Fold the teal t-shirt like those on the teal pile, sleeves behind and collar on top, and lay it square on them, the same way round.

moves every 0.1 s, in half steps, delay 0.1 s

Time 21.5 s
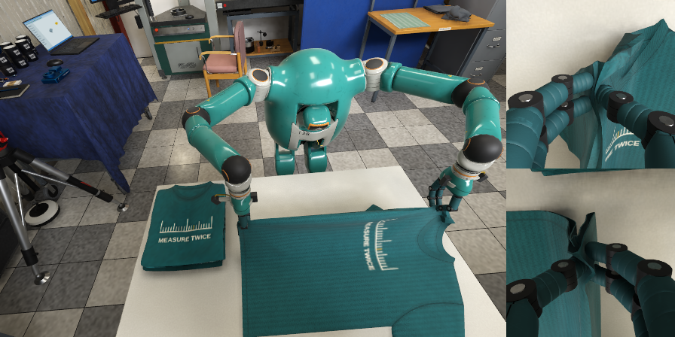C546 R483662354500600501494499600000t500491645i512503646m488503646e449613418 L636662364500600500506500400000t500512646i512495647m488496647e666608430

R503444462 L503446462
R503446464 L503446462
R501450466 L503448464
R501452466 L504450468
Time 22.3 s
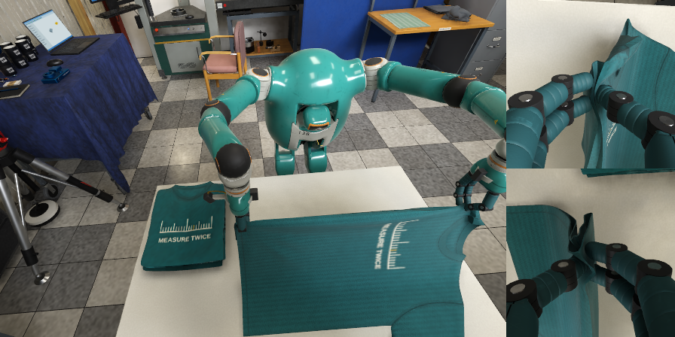C546 R484640340500600500494500600000t500491645i512503646m488503646e468602409 L637640349500600500506500400000t500512646i512495647m488496647e648599420

R501484488 L501484488
R500494496
hold
hold
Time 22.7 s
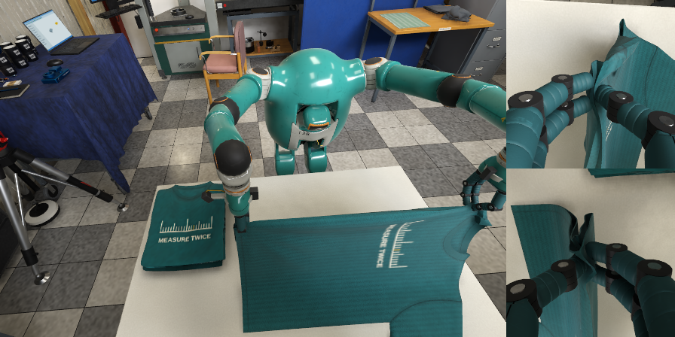C546 R484637338500600500493500600000t500491645i512503646m488503646e472600408 L637637347500600500506500400000t500512646i512495647m488496647e644598419

hold
hold
hold
R498498500
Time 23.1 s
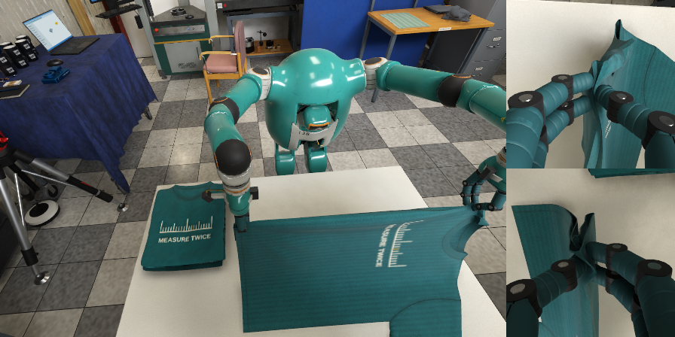C546 R484637338500600500494500600000t500491645i512503646m488503646e472600408 L637637347500600500506500400000t500512646i512495647m488496647e644598419

hold
hold
hold
hold
